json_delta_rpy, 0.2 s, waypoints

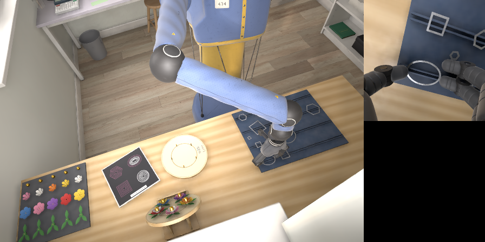R 791 62 804, -1 0 -100, -45 89 0, 53, tips 0 -38 162, 15 38 165, -15 37 164. Base. Camera 1193 -225 1848, -53 -7 -84, 7 99 -13

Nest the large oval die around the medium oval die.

{"arm": {"position": {"x": -0.5, "y": -0.4, "z": -2.5}, "rotation": {"roll": 0.0, "pitch": 0.1, "yaw": -0.1}, "grip": 0.32, "thumb": {"thumb_x": 0.0, "thumb_y": 3.4, "thumb_z": -0.4}, "index": {"index_x": 0.0, "index_y": -2.0, "index_z": -1.0}, "middle": {"middle_x": 0.0, "middle_y": -3.1, "middle_z": -0.2}}}
